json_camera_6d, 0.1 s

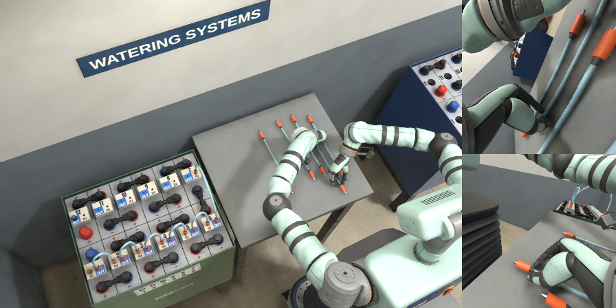R 402 108 1665, 22 81 55, -91 37 -17, 4, tips 13 27 104, 13 51 105, 5 36 62. L 320 -56 1742, -13 9 99, -92 37 -16, 4, tips 12 -27 104, 13 -51 106, 6 -37 62. Base. Camera 2394, 2 -44 -90
{"right": {"position": [0.402, 0.108, 1.665], "rotation": [0.342, 0.461, -0.819, -0.913, 0.369, -0.174], "gripper": 0.004, "thumb": [0.013, 0.027, 0.104], "index": [0.013, 0.051, 0.105], "middle": [0.005, 0.036, 0.062]}, "left": {"position": [0.320, -0.056, 1.742], "rotation": [0.376, 0.926, -0.034, -0.917, 0.367, -0.157], "gripper": 0.004, "thumb": [0.012, -0.027, 0.104], "index": [0.013, -0.051, 0.106], "middle": [0.006, -0.037, 0.062]}, "base": [0.000, 0.000, 0.000]}

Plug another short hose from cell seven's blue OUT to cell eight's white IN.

{"right": {"position": [0.403, 0.109, 1.667], "rotation": [0.342, 0.462, -0.818, -0.913, 0.371, -0.173], "gripper": 0.005, "thumb": [0.013, 0.026, 0.105], "index": [0.012, 0.053, 0.105], "middle": [0.005, 0.036, 0.062]}, "left": {"position": [0.320, -0.054, 1.746], "rotation": [0.376, 0.926, -0.036, -0.917, 0.366, -0.157], "gripper": 0.000, "thumb": [0.013, -0.032, 0.104], "index": [0.014, -0.045, 0.106], "middle": [0.006, -0.037, 0.062]}, "base": [0.000, 0.000, 0.000]}
